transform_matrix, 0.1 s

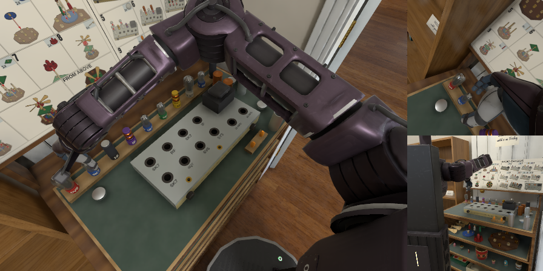R 597 -144 173, -1 0 -100, 100 -8 -1, 50, tips 13 7 105, 20 70 105, 5 70 105, -8 34 56, -18 33 50. Base. Camera 255 -15 614, 17 -54 -83, -96 -29 -1
matrix: 0.075 0.997 -0.007 0.597 0.997 -0.075 0.005 -0.144 0.004 -0.008 -1.000 0.173; gripper: 0.050; thumb: 0.013 0.007 0.105; index: 0.020 0.070 0.105; middle: 0.005 0.070 0.105; ring: -0.008 0.034 0.056; little: -0.018 0.033 0.050
base: 0.000 0.000 0.000

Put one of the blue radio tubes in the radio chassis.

matrix: 0.062 0.998 0.000 0.610 0.998 -0.062 0.000 -0.143 0.000 0.000 -1.000 0.163; gripper: 0.042; thumb: 0.013 0.017 0.104; index: 0.020 0.065 0.105; middle: 0.005 0.067 0.105; ring: -0.008 0.034 0.055; little: -0.018 0.033 0.049
